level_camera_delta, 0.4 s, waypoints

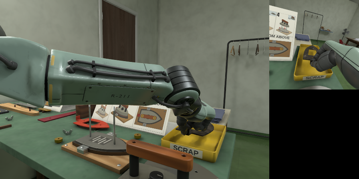R 164 194 531, -5 86 51, 82 -25 51, 0, tips 19 52 147, 22 67 150, 8 54 76, -13 51 67. Base. Camera 1108, 0 12 99, 100 0 0

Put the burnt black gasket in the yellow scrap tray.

R510525520500500500500t510542474i513448463m500499500r500499500 B500500500
